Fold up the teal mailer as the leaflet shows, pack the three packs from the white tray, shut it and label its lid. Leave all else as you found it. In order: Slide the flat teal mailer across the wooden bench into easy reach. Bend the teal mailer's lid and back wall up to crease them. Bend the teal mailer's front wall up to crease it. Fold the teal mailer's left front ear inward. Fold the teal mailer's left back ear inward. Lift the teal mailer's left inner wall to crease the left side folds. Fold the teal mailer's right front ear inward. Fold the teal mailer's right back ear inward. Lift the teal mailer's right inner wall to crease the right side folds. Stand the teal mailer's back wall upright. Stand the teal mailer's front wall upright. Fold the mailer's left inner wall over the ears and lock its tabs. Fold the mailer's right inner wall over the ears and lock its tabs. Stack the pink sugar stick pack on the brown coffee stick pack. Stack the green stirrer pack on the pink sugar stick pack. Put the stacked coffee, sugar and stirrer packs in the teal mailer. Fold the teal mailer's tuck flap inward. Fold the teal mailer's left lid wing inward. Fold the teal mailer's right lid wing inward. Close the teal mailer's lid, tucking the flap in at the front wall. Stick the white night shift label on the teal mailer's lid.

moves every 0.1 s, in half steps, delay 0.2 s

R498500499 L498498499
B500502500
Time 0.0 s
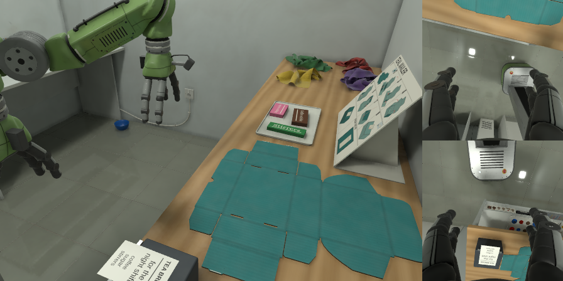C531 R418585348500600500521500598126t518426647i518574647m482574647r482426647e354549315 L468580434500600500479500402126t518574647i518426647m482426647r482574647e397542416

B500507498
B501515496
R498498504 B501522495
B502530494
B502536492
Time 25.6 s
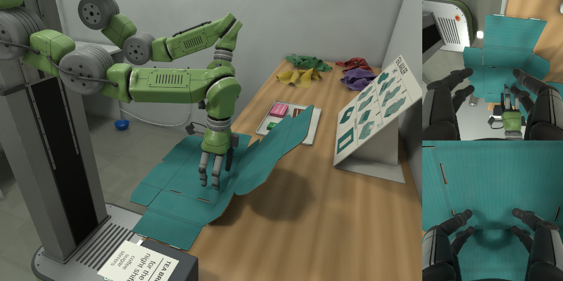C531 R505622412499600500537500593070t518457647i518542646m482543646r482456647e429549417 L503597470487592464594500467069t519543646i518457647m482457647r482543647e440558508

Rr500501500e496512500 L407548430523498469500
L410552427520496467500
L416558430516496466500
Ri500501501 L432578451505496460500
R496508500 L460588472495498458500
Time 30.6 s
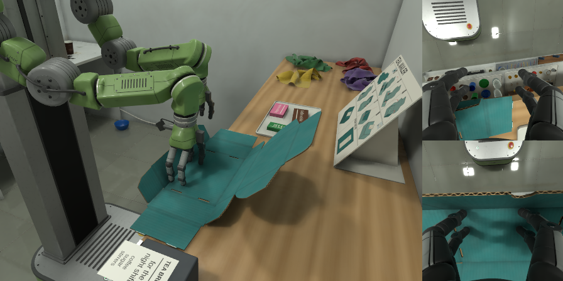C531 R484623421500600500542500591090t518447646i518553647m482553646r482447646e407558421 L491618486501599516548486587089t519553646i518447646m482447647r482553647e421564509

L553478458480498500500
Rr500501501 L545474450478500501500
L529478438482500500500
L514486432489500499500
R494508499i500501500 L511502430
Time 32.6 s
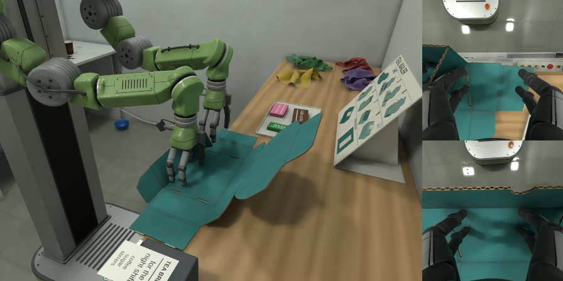C531 R485623421500600500542500591090t518447646i518553646m482553647r482446646e407558421 L505615469500600499541500591092t519553646i518445646m482447647r482553647e437561502

R531482486r500501500 L600502489503468499500
R560494471i500499500r500499500 L604502480499466497500
R573498466r500498500 L599496487494462493500
R573498466 L588490497493456488500
R569496466 L577484505491452482500
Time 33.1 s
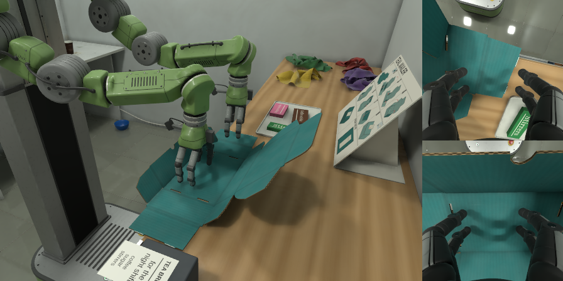C531 R493621418499600500542500591091t518447646i518554646m482553647r482449647e414556420 L525614472500600499518501598090t519553646i518447647m482447647r482553647e450557499

R564498468 L571484504489454482500
R541504479 L564504490493470488500
R515510492 L559524472
R499516497 L542530453
R496514498 L517522444
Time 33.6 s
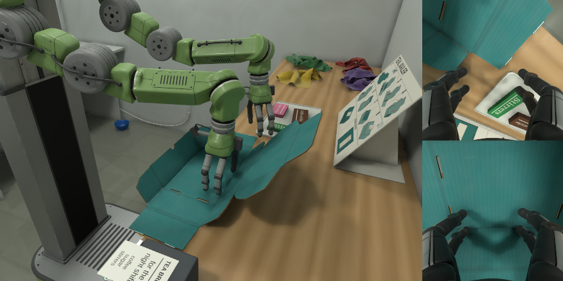C531 R508622411499600500542500591090t518447646i518553646m482553647r482447647e432548416 L545614471512599494484508598090t519553646i518447647m482447647r482553647e462552498

L478502461
L445486485499498497500e454530503
L430478503e438538515
L429480506500502500500e440532516
Rm500501500 L432488499502510501500i500499499
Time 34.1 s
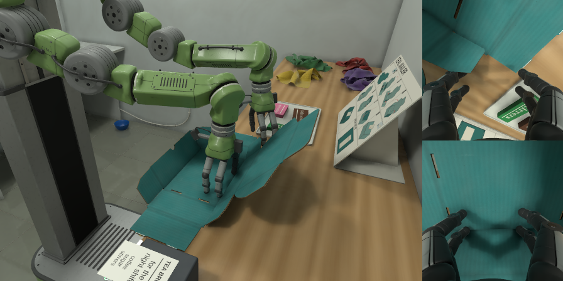C531 R508623410500600500542500591090t518447646i518553646m482552647r482446647e432549416 L542614463514599494482509598088t519553646i518448647m482447647r482553647e461553495

L443494489504518500500
Rm500502500 L463496480504528500500i500498499
Rr500502500 L481498480504536500500
Rm500502500 L491498481507538499500
L492498479507538499500
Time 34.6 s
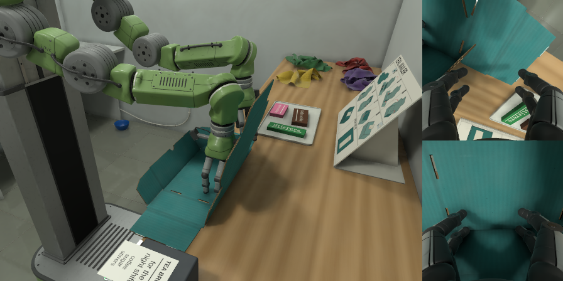C531 R508623410500600500541500591090t518447646i518553646m482552646r482446646e432548416 L530612461513599494497507600089t519553646i518447646m482447647r482553647e452557496

Rm500502500 L490504478507538503500
L490514478507538508500
Rm500502500 L486518474508536511500
Ri500499501r500502501 L479516468507530512500i500499500
L472512460506518511500
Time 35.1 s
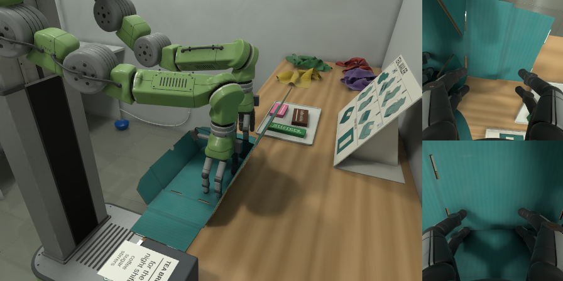C531 R508623410500600500542500591090t518447646i518553646m482552646r482446646e432548416 L528614456508600496532501595090t519553646i518447646m482448647r482553647e453556493

Rm500503500 L471508453505506509500
Rm500501500 L477510454i500501500
Rm500499500 L491514458m500497499
Rr500503500 L501514470
R496508503 L507510481
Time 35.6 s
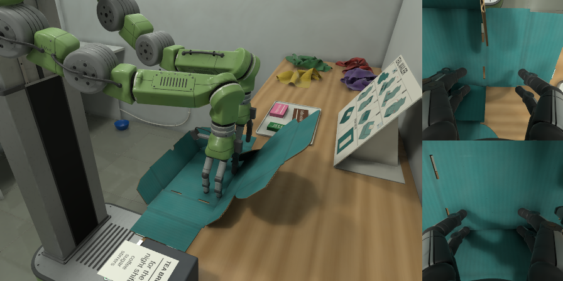C531 R508623410500600500542500591090t518447646i518553647m482555646r482446647e432548416 L522618445500600500542500591090t519553646i518447646m482449647r482553647e456553487

L505496513m500495500
L506478545499500497500
Rr500503501 L518478561496500494500
L531486561495498491500m500501500
L531490543496486494500
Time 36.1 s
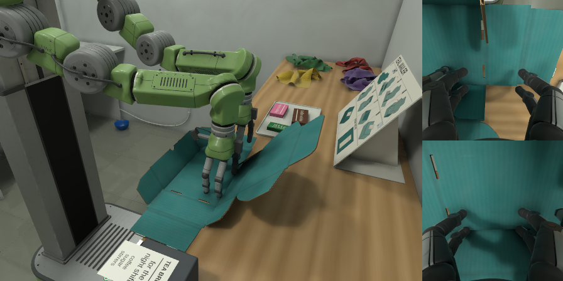C531 R508623410500600500542500591090t518447646i518553647m482553647r482447646e432548416 L525616449502600499542500591089t519553646i518448646m482445646r482553647e456554489

Ri500499500m500501500 L523490526495472496500m500502500
Ri500499500 L518490517495466496500
L514490518495466496500
L508494511497478496500
Rm500502500
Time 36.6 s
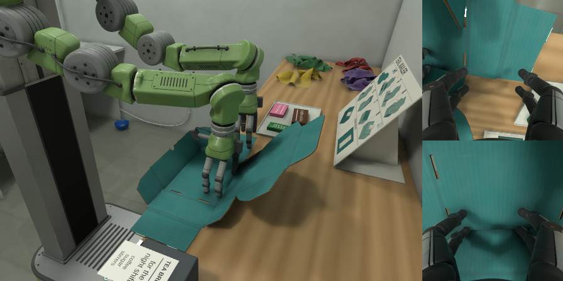C531 R508623410500600500542500591090t518447646i518553647m482552647r482447647e432548416 L531614457507600496524502597089t519553646i518448646m482447646r482553647e456554492

Rr500504501
hold
Ri500498500 L499498502500498500500
L506494507498486499500
L513492515496474498500
L516490518495468496500
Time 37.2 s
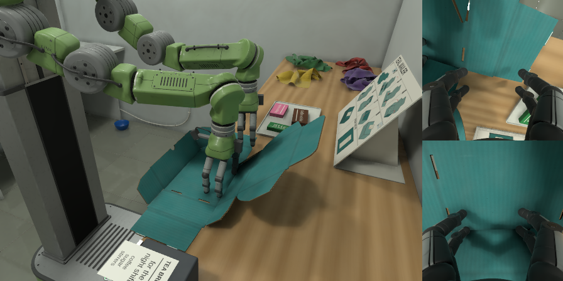C531 R508623410500600500542500591090t518447646i518553646m482553647r482447647e432548416 L532613458509599495513504599089t519553646i518448646m482447646r482553647e456554493

L515488516495470496500
L508478511498490499500
Rr500503500 L500468504502514505500
L494464499506530507500
L491466496507534508500
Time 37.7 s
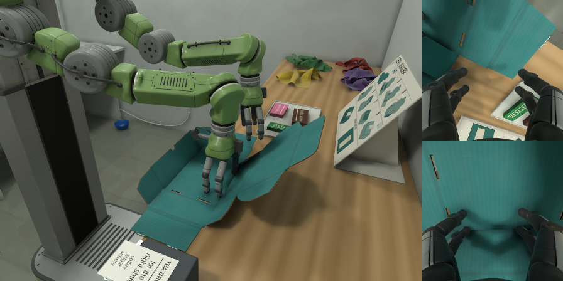C531 R509623410500600500542500591090t518447646i518553646m482553647r482447647e432548416 L535610461511599494498506600089t519553646i518448646m482447646r482553647e457554495

Ri500498501 L491466496506534507500
L490468498506534507500
L490470498506530507500
L493474497506526505500
L495478497505522504500
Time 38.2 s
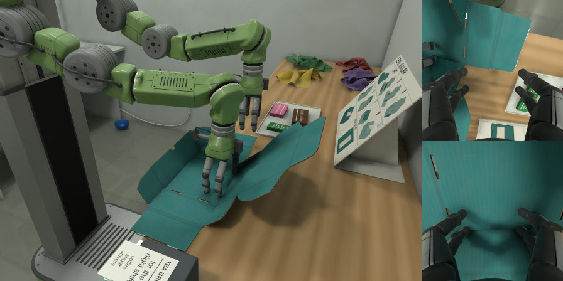C531 R509623410500600500542500591090t518447646i518553647m482554647r482447646e432548416 L533601461504600497527502596089t519553646i518448646m482447646r482553647e460549493

L495484497503518504500e510494493
L496490498501510503500e508500497
hold
hold
Rm500499500
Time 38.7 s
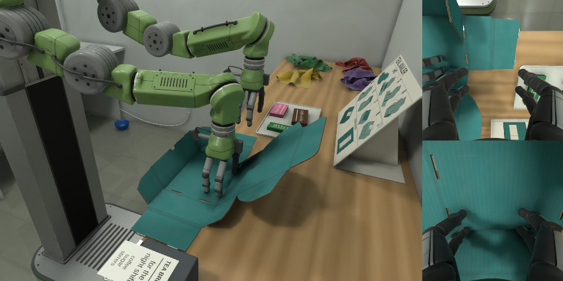C531 R509623410500600500542500591090t518447646i518553647m482554647r482447646e432549416 L532597460500600500542500591089t519553646i518448646m482447646r482553647e462547491

Rt500503500i500496500m500497500r500505500 L495502506499500502500
Rt500505500i500495500m500495500 L481518544491500509500
Rm500495500 L469536585482498516500
Rt500502501i500495501m500495501r500506501 L461546608478498518500
Rt500511500i500480500m500480500r500522500 L460544609477498520500
Rt500522498i500465496m500465496r500537496 L457546610477498520500
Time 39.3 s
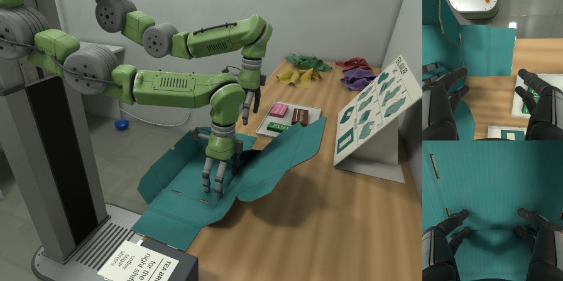C531 R509623410500600500542500591085t518451646i518552646m482552646r482448646e432549416 L528601469494600493541508591089t519553646i518448646m482447646r482553647e459550497

Rt500525496i500461493m500462493r500539493 L459546607477498520500
Rt500491500i500510500m500512500r500487500 L459550602475498521500
Rt500480501i500525503r500473503 L464556596471496520500
Rt500474501 L474572570462496515500
Rt500489500i500518500m500518500r500483500 L484590539456496510500
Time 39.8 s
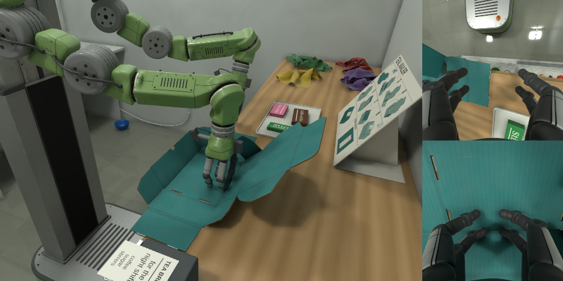C531 R508624410500600500542500591045t518466646i518528645m482527645r482473645e432549416 L517614499476592468534539586089t519553646i518448646m482447646r482553647e455554515

Rt500500501i500514500m500511500r500489500 L492606512459498503500
Rt500504501i500512500m500508500r500491500 L496608494469498496500
Ri500509500 L491572476485500495500
Rm500502500r500495500 L485524466
Rm500501500 L487488472
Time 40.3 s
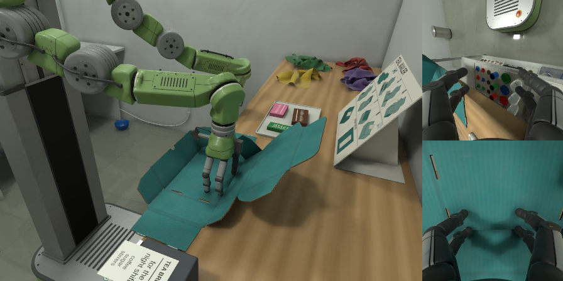C531 R509623411500600500542500591083t518450647i518549646m482552646r482451646e432549416 L513636505471575440529567568089t519553646i518448646m482447646r482553647e464557524

Ri500502500m500499500r500497500 L490468484
Ri500499500m500498500r500498500 L494452489
Rm500497500r500499500 L493440486503500499500m500498500
Ri500498500m500497500r500501500 L490432478504500500500m500497500
Ri500497500m500497500 L486428469506500501500e469494481
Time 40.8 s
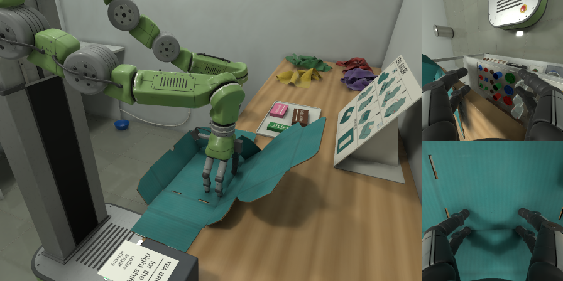C531 R509623410500600500542500591086t518451647i518553646m482552646r482448646e432549416 L511634500473574439531567568089t519553646i518448646m482449647r482553647e458560521

Rt500502500i500497501m500496501r500503501 L488428459510500502500m500496500e477494478
Ri500496501r500504501e502498501 L492430452513500506500e489484477
Ri500496501m500496501r500505501 L487436448513502506500
Rr500506500 L478442443514502507500
Rt500500499i500495500m500496500r500507500 L472452436518502504500
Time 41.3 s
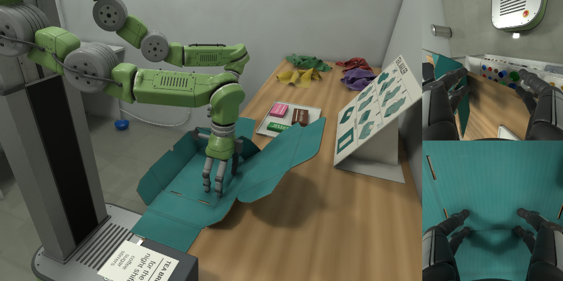C531 R509623411500600500542500591083t518452647i518551646m482550646r482447646e432548416 L509616493472578445530562573089t519553646i518448646m482448647r482553647e450558516

Rm500496500 L470460431522502501500
Rt500499500i500495500m500496500r500506501 L469470428527504495500
Rm500496500 L469478430527504489500
Ri500496500r500506501 L472486438526504488500
Ri500496501m500496500 L476490447521502488500
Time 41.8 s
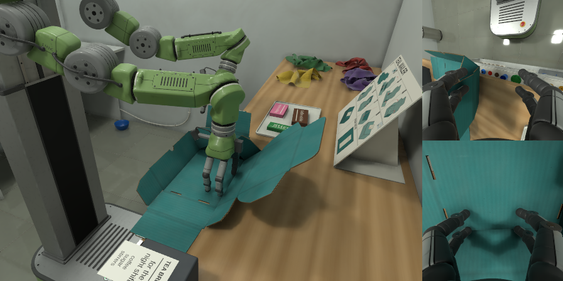C531 R509623411500600500542500591080t518452646i518549646m482549646r482451646e432548416 L502604475472589463532545583089t519553646i518448646m482446647r482553647e442554507

L480494458516502490500
L486494469511502492500
R494508499 L497492496
Rm500501501 L508488521499500502500m500498499
Rm500502500 L518482542496500505500
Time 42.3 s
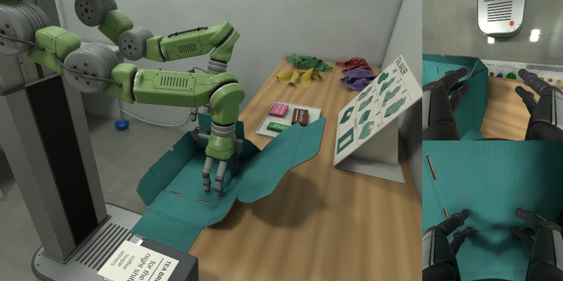C531 R509623410500600500542500591080t518452647i518548647m482546646r482452647e432548416 L497602465480595477536529589089t519553646i518448646m482447647r482553647e438554504

Rm500503500r500505500 L524474549493500506500
L530466554496500503500
Rm500503500 L536458555503500499500
L543448549508502493500m500500501
Rm500502500r500503501 L544446538512502488500m500501500
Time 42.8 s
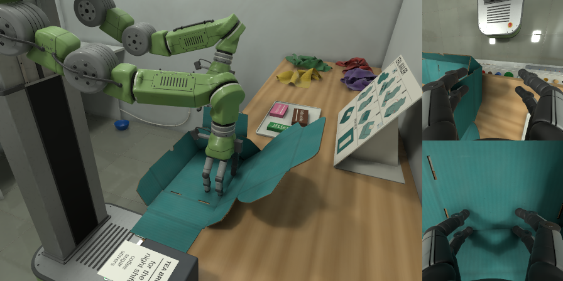C531 R509623410500600500542500591080t518452647i518548647m482547647r482453647e432548416 L502597475477594475536532588089t519553646i518448646m482446646r482553647e442550506

Rm500502500 L528464520510500489500
Ri500497500 L508486506504500495500m500501500
Rm500502500
Rr500502500
R493506501t500497500i500500501m500505500r500499500 L498500490503500499500
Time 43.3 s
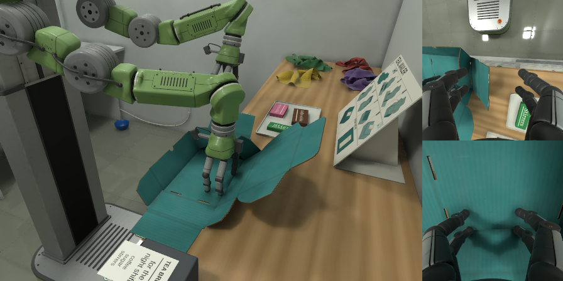C531 R509623410500600500542500591080t518452647i518548647m482548647r482453647e432548416 L511587483484597481538524589089t519553646i518448646m482447646r482553647e447544507

R488490501t500495500i500503501m500508500r500496501e500504500 L494494451508500493500e493498481
R482468500i500504501r500494501e482502500 L490488409516500485500
R476440495501498498500i500504500m500502500r500495500 L485484385519500482500
R464428488500496500500i500503499m500499500r500497499 L481486381519500482500
R449438463m500498500 L477496383517500483500
